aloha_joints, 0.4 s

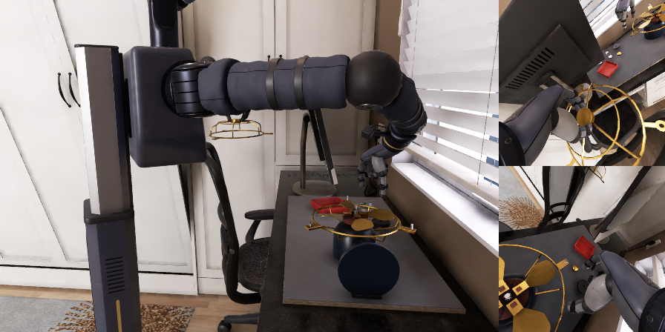R joints 96 54 -111 88 129 -53 -68, 570 -232 170, 1 0 -100, 12 99 0, 50, tips 15 2 125, 15 91 126, 6 44 74, -9 40 66, -21 39 59. L joints 90 99 -71 135 97 -66 9, 404 322 325, 0 0 -100, -87 49 1, 33, tips 15 -23 124, 23 -71 125, 7 -72 125, -10 -43 56, -22 -42 51. Torso joints 711. Base. Camera -117 -932 454, 41 89 -23, 91 -42 -2
[1.566, 1.721, -1.236, 2.351, 1.701, -1.149, 0.149, 0.34, 0.015, -0.023, 0.124, 0.023, -0.071, 0.125, 0.007, -0.072, 0.125, -0.010, -0.043, 0.056, -0.022, -0.042, 0.051, 1.681, 0.941, -1.939, 1.528, 2.257, -0.924, -1.179, 0.52, 0.015, 0.002, 0.125, 0.015, 0.091, 0.126, 0.006, 0.044, 0.074, -0.009, 0.040, 0.066, -0.021, 0.039, 0.059, 0.711, 0.000, 0.000, 0.000]

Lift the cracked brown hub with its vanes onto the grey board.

[1.566, 1.721, -1.236, 2.351, 1.700, -1.148, 0.149, 0.19, 0.018, -0.042, 0.119, 0.024, -0.063, 0.123, 0.005, -0.062, 0.122, -0.010, -0.043, 0.056, -0.021, -0.042, 0.051, 1.687, 1.123, -1.915, 1.687, 2.236, -1.102, -1.382, 0.52, 0.015, 0.002, 0.125, 0.015, 0.092, 0.126, 0.006, 0.044, 0.074, -0.009, 0.040, 0.066, -0.021, 0.039, 0.060, 0.712, 0.000, 0.000, 0.000]
